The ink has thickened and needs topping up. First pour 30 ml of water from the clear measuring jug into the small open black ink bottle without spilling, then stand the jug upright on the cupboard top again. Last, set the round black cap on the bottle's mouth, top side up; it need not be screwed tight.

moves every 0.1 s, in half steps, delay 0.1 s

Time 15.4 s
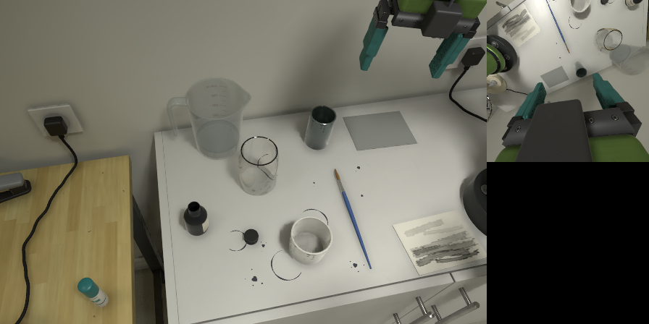C554 R557591360495600506400495508094e636537343

hold
R494502501500504500500
R484506504500508502494
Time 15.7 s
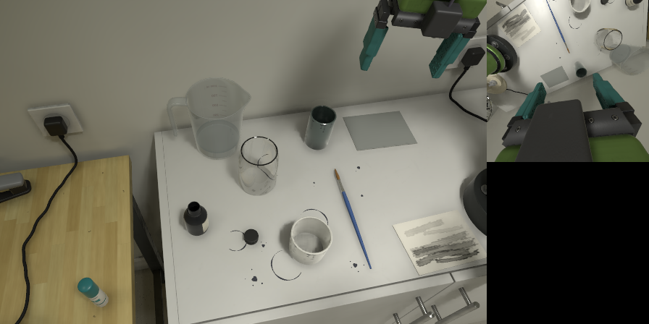C554 R557591360495600506401495509094e636537343

R466514506499518504500
R447522508497530507491
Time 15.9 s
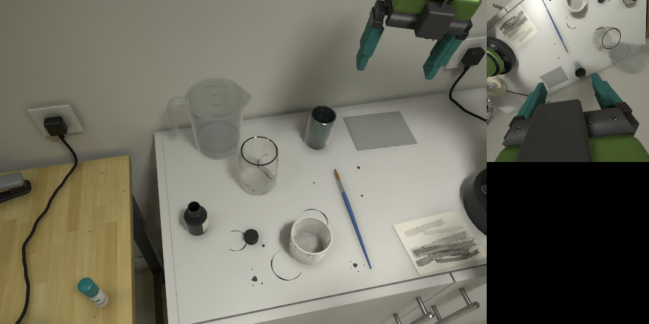C554 R555592360495600506401494513088e635537343

R425532513496542511500
R408540517495550514493
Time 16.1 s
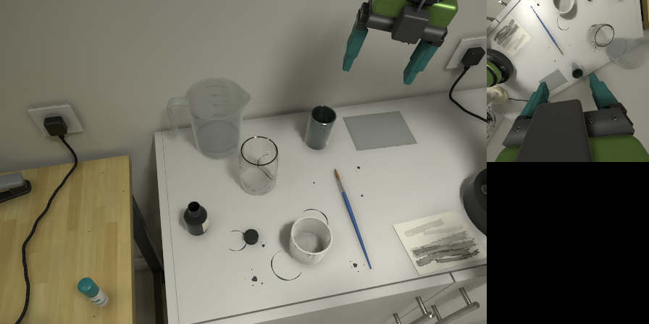C554 R548595362493600506404491526081e630538344

R399542517495556514500
R395542518493558514493
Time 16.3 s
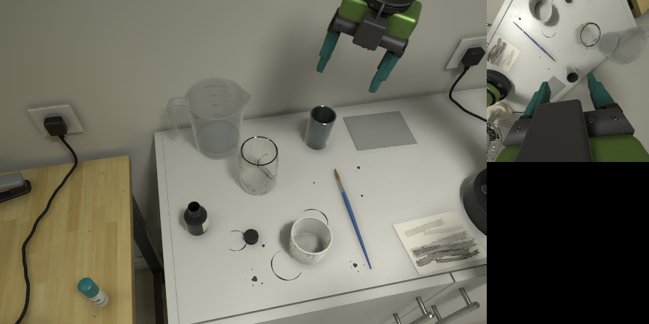C554 R538600364489599506411488544074e623539346

R393544519493558514500
R393548519491558514493
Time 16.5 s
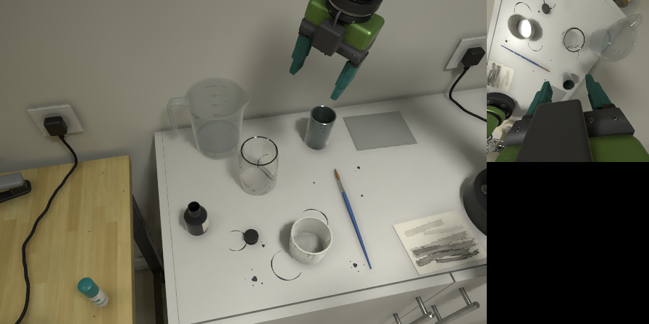C554 R526604366486599506424485563067e613541348

R393550517490558517500
R395554518490556517494
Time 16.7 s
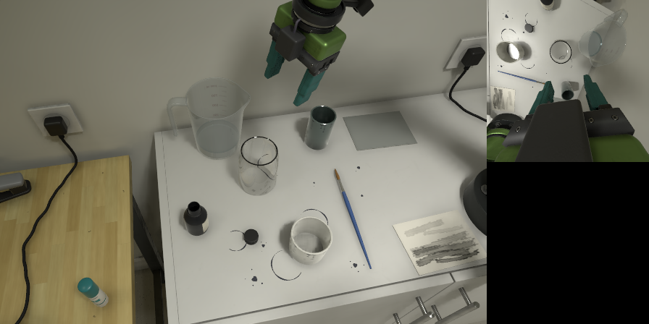C554 R515610367482598506440485578060e603545349

R401554517489554515500
R410554517489550513497
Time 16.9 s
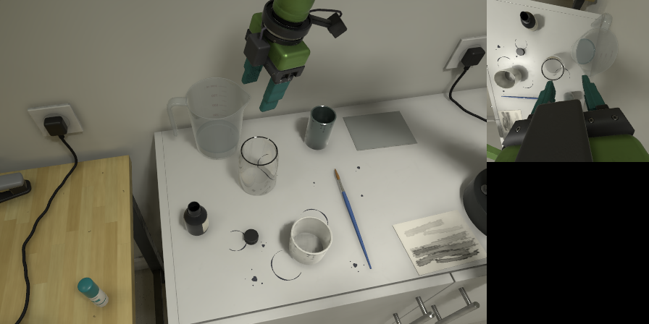C554 R504616369478597506458485590054e594550350

R421548514491540512500
R437540511492532510500
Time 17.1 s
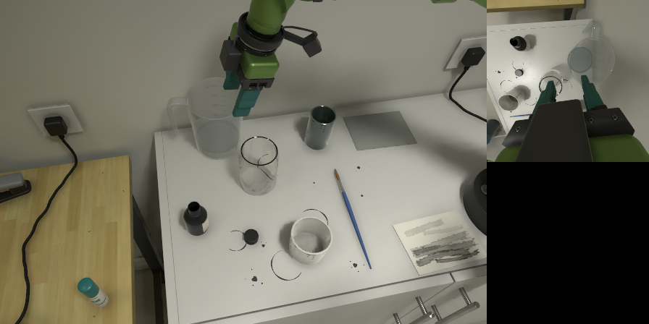C554 R495621371476597506475488596051e586557351

R454528507494524508500
R472518504497516505500
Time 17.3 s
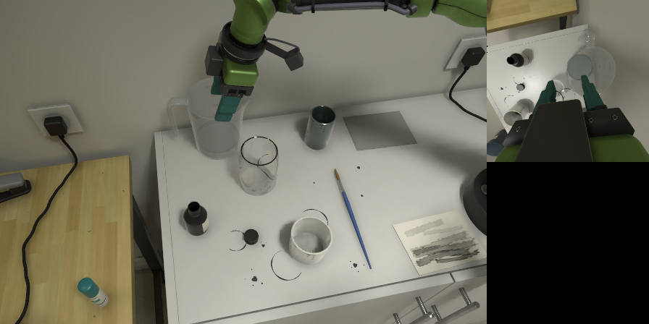C554 R488625372473596506487490599051e580562352

R484510502499508502500
hold
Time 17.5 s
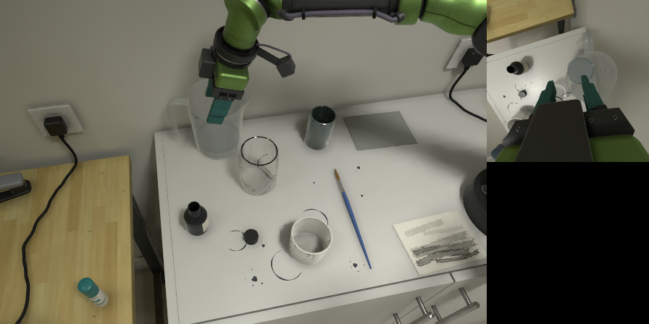C554 R486627372473596507492491599051e578565352

hold
hold
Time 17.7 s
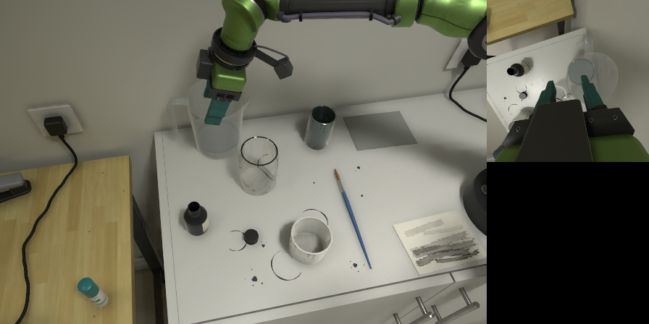C554 R486627372472596506492491599051e577566352

hold
R500510502500500500496
R500524502500500500491
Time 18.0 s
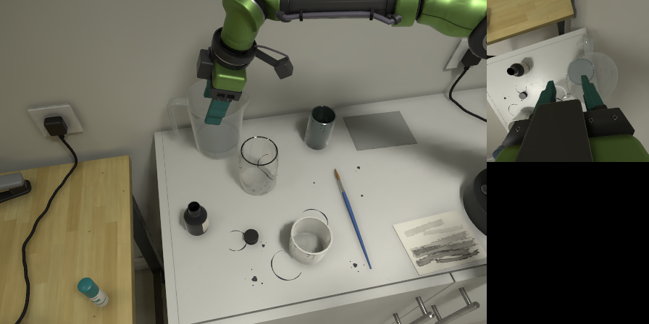C554 R486627372472596507492491599051e577566352

R499544502
R496558501500500500490
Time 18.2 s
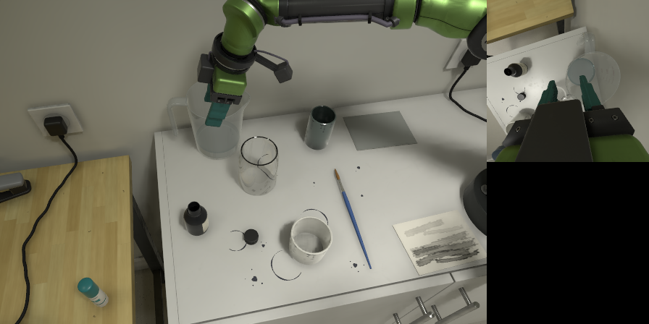C554 R486631373472596507492491599042e577566352

R499566502
R499562502
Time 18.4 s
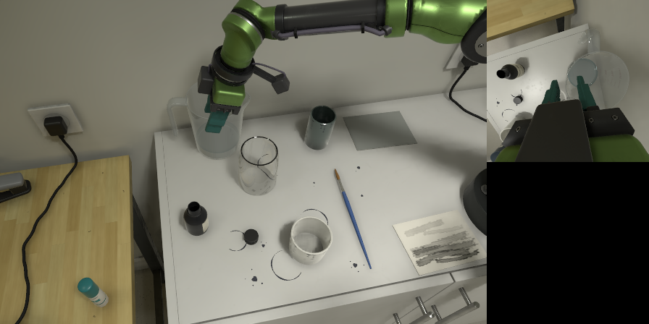C554 R485637373472596506492491599036e576568353

R498548500
R498532500
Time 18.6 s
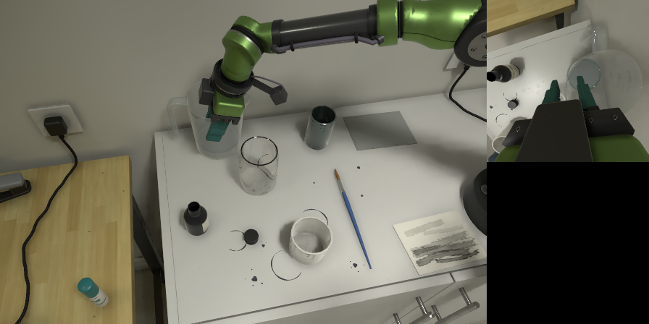C554 R485644373473596506492491599036e575569353

R500516500
hold
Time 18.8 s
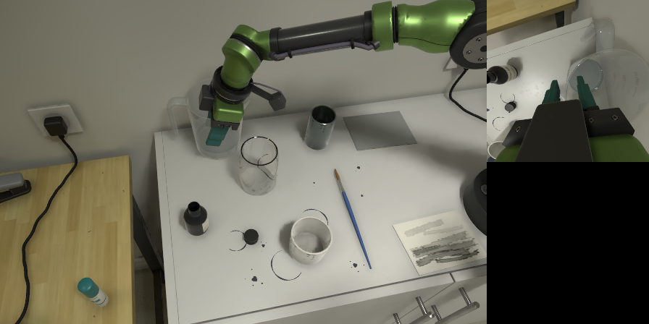C554 R485647373472596506492491599036e574570353

hold
R500500500500502500464
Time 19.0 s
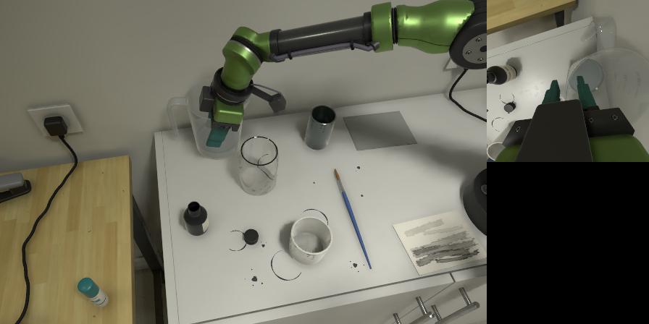C554 R485647373472596507492491599036e574570353

hold
hold
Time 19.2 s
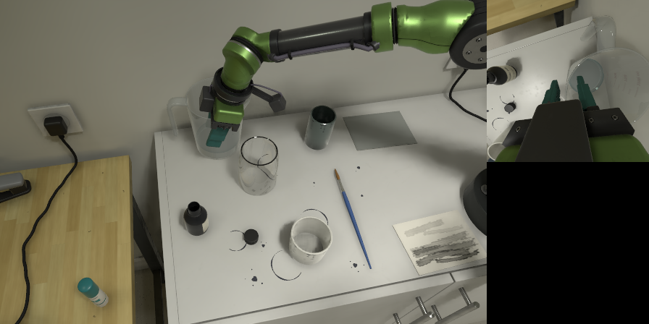C554 R485647373472596507493491599036e574570353

hold
hold
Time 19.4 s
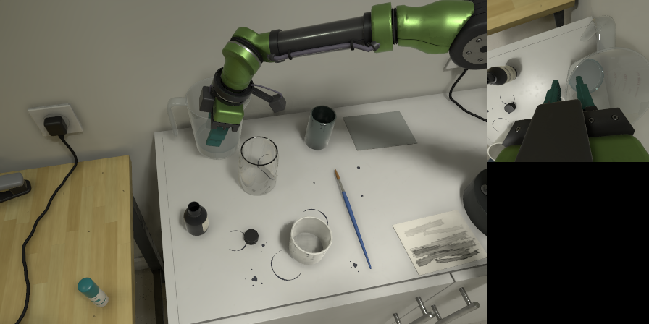C554 R485647373472596507493491599025e574570353

hold
hold
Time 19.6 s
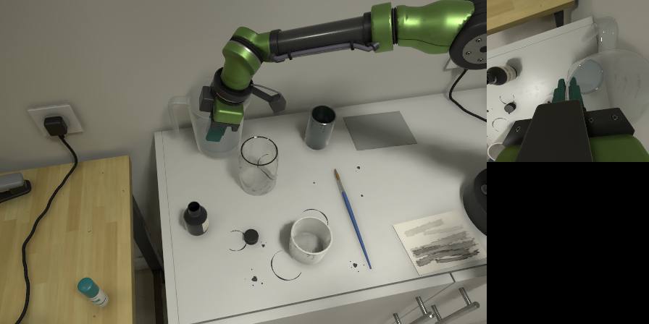C554 R485647373472596507493491599009e574570353

hold
hold
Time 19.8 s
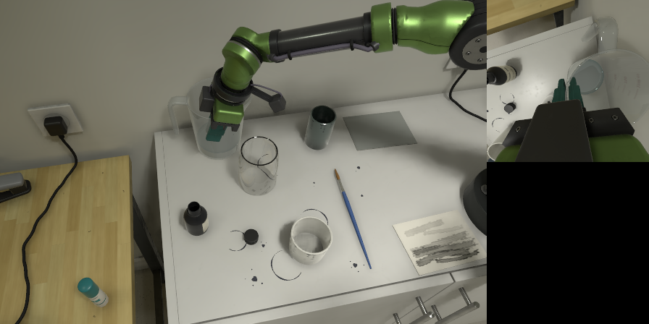C554 R485647373472596507493491599009e574571353

hold
R500492498
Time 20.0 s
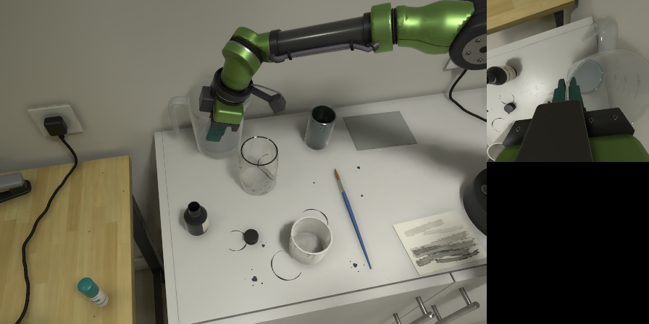C554 R485647373472596507493491599009e574571353

R499484496500500502500
R495470489501498504500
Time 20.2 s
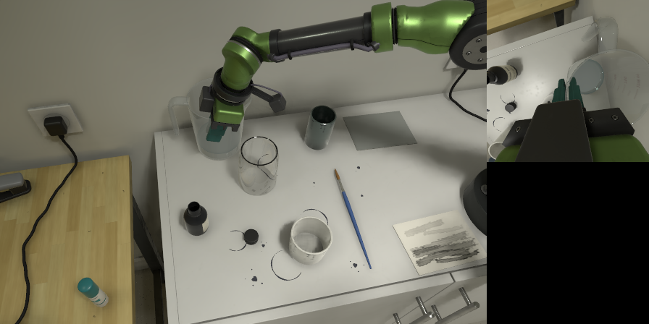C554 R485647373473596506493491599009e574570353

R493462477502498508500
R478464458502496516500
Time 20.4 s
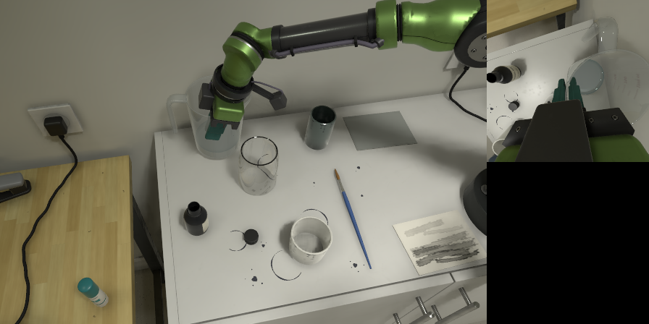C554 R485643371471595506492491599009e575569353

R464476441502494524500
R456488426501492531500
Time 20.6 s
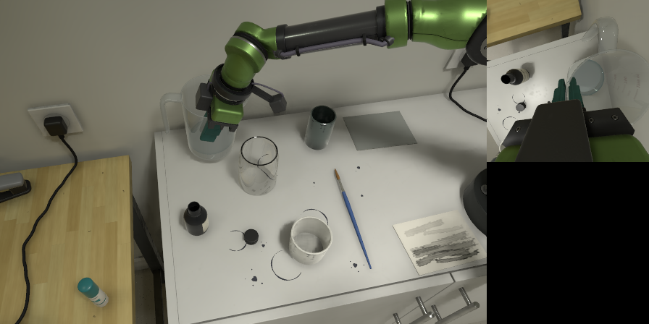C554 R482640366464593506491490599009e576567351

R455492422501492533500
R454494418499492533500
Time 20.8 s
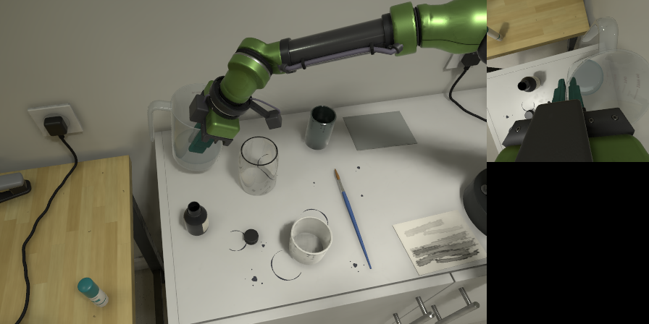C554 R477639358453588505489489599009e577565348

R457492420498492533500
R459494421498492533500
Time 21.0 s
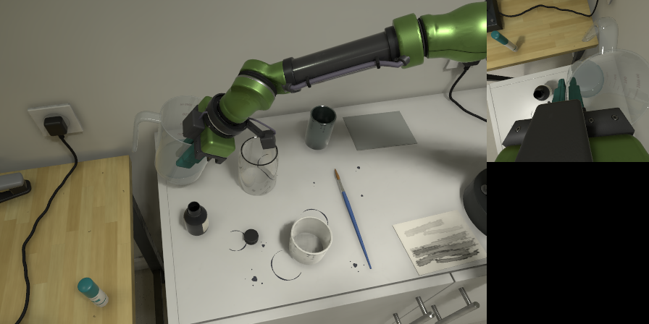C554 R472639349442582503488488599009e578565345

R461492423498492533500
R466494424498494533500
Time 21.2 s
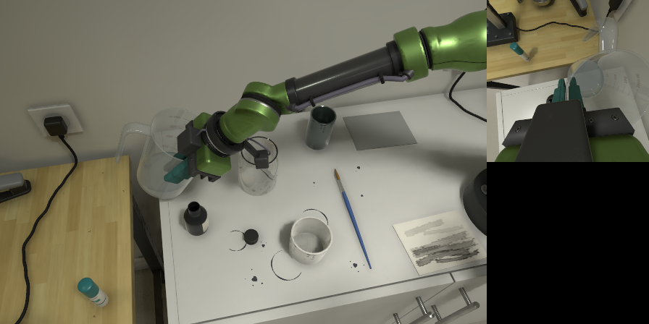C554 R467638340432574500486488598009e578565342

R469494429496494536500
R472496435496494536500
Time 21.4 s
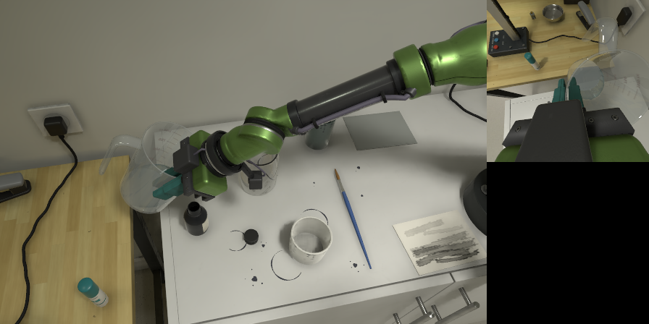C554 R464638332424564497486487598009e577565338

R476498442496494534500
R480498449497494530500
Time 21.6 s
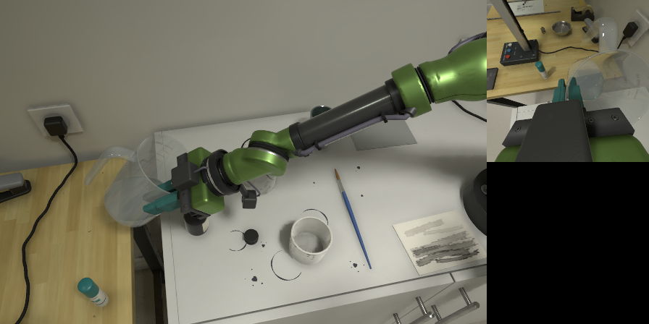C554 R461638325416554494485488598009e576567335

R484498459498496527500e489518486
R490498467497496523500e490516492
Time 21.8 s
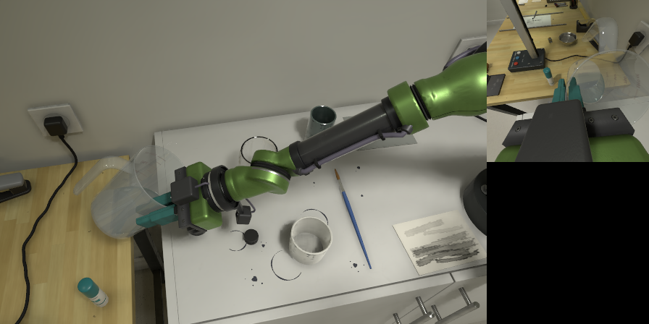C554 R459638320411544491484487598009e575569332

R495500477498498517500
R496498482498498511500
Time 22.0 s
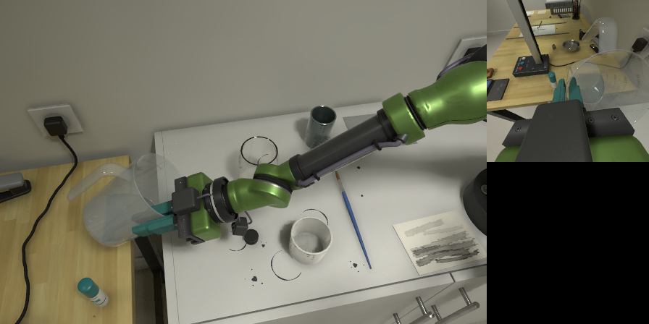C554 R458638317408537490484488598009e574571331

R498498490500498508500
hold
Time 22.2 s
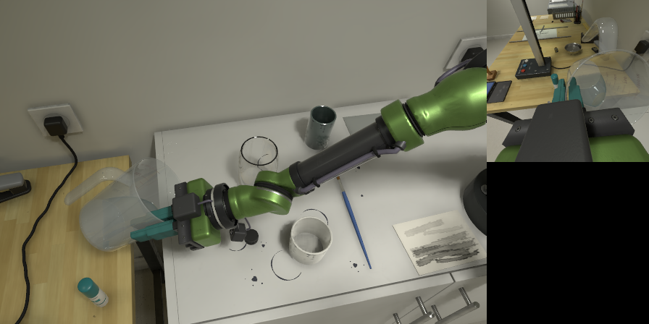C554 R457638315407534489484488598009e573572330

hold
hold
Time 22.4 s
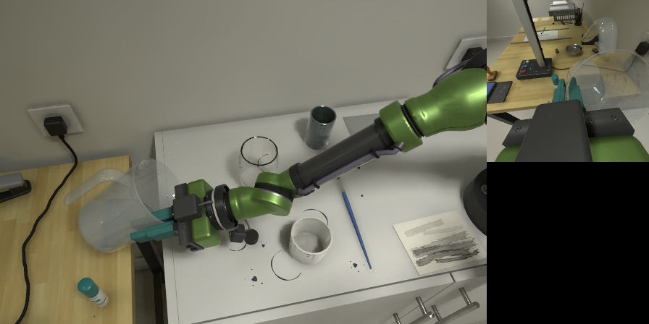C554 R457638315406533488484488598009e573572330

hold
hold
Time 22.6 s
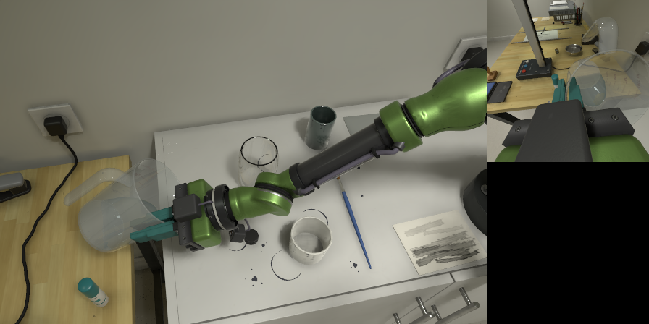C554 R457638315406533489484488598009e573572330

hold
hold
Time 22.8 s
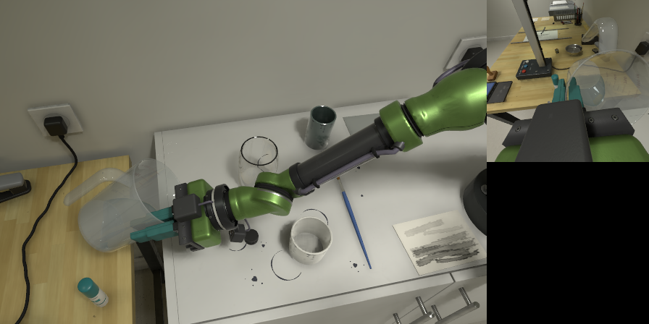C554 R457638315406533489484488598009e573572330

hold
hold
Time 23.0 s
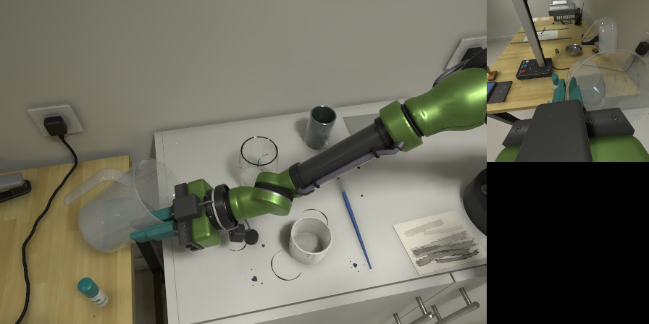C554 R457638315406533489484488598009e573572330

hold
hold
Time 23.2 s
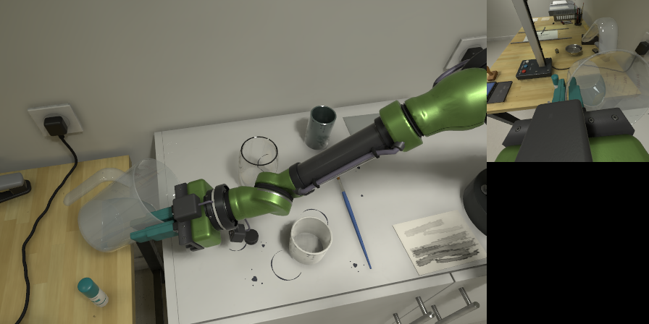C554 R457638315406533489484488598009e573572330

hold
R498498500500500502500
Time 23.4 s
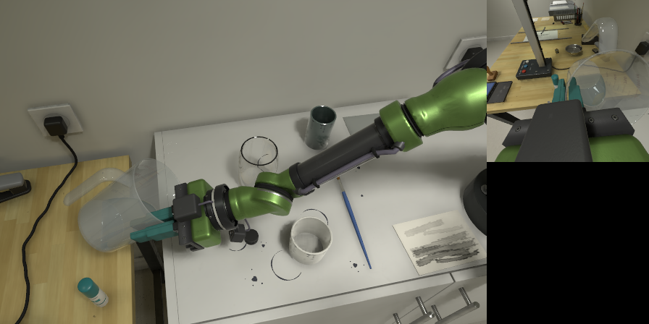C554 R457638315406533489484488598009e573572330

R498500500501500504500
hold
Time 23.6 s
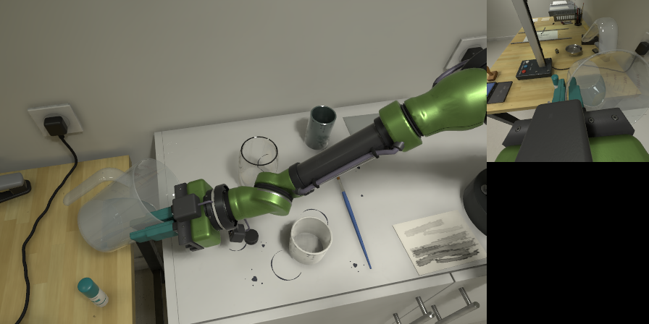C554 R457638315406533488484488598009e573572330

R502500501499500506500
R502498501500500508500
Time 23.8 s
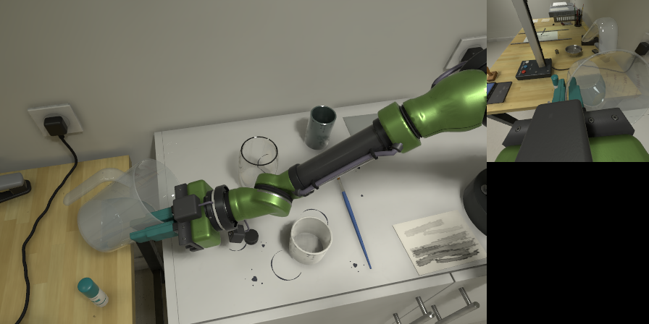C554 R457638315406532488484487598009e573573330

R502500501500500510500
R502498501499500513500
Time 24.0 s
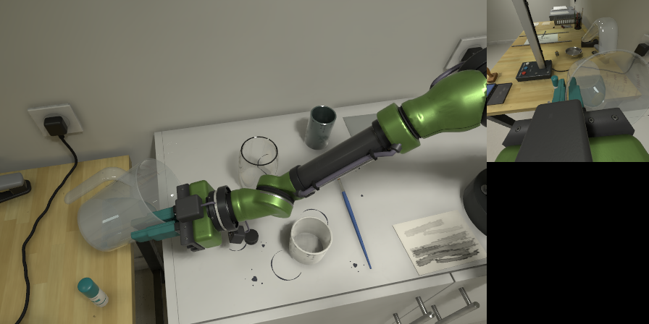C554 R457638315405529488484487598009e573573330

R503496503497500513500
R502492501497500515500
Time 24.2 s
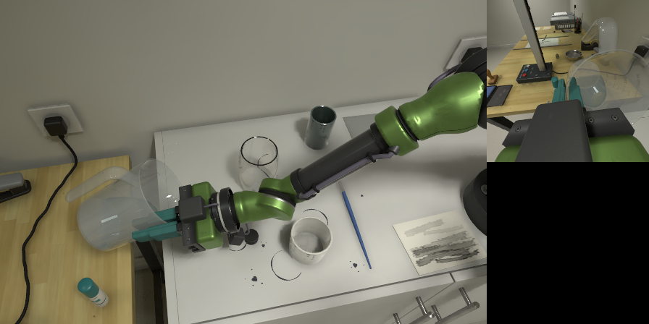C554 R458638316404524488485488598009e572574331

R504492501497500515500
R506492501499500515500
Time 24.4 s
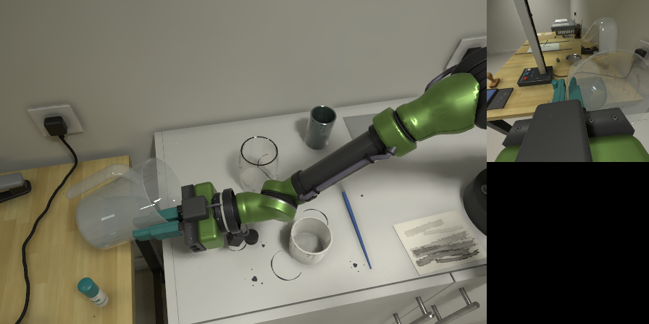C554 R458637316403519488485488598009e572574331

R505490503499500515500
R504490501499500513500
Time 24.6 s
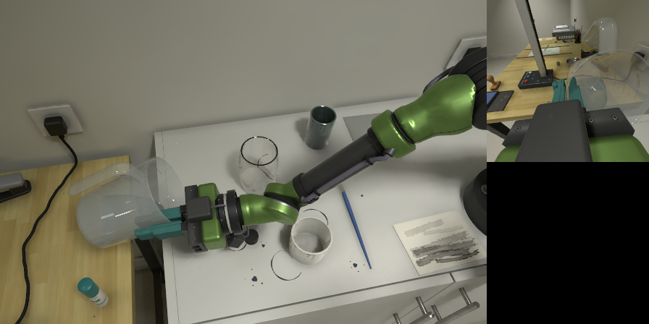C554 R459636316402514488486488598009e571575331

R504490501498500511500
R502492501498500511500
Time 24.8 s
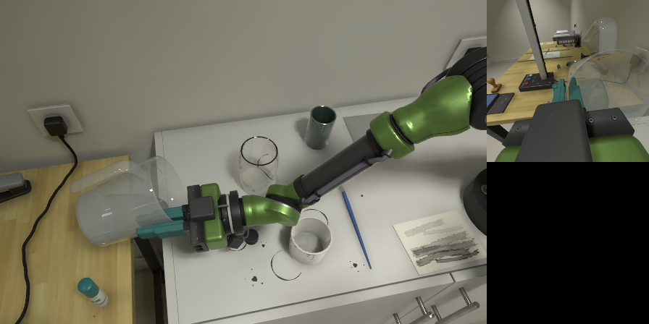C554 R459635316401510488486488598009e571575332

R502494501
R502496500501500504500
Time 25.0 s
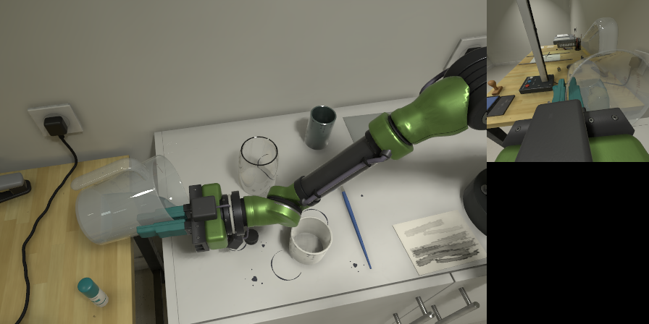C554 R460635316401507488487489599009e571576332

hold
R500498498500500502500
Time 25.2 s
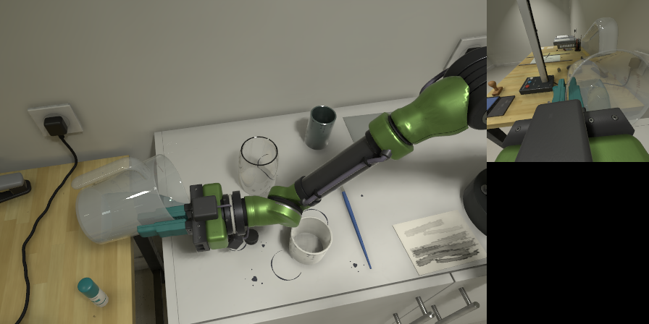C554 R460635316401506488487489599009e571576332

R500498500
hold
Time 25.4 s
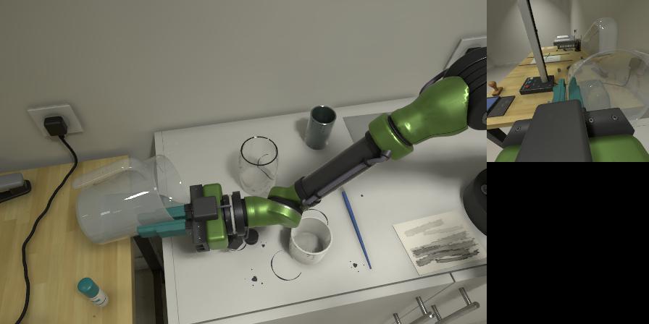C554 R460635316401506488487489599009e571576332

hold
hold
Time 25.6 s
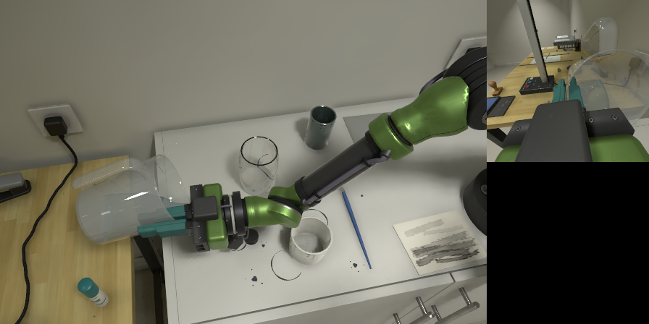C554 R460635316401506488487489599009e571576332

hold
hold
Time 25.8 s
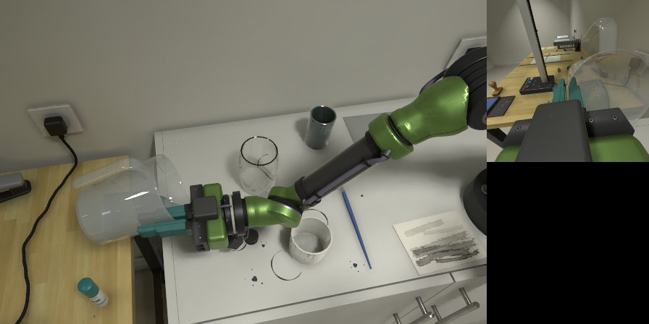C554 R460635316401506488487489599009e571576332

hold
hold
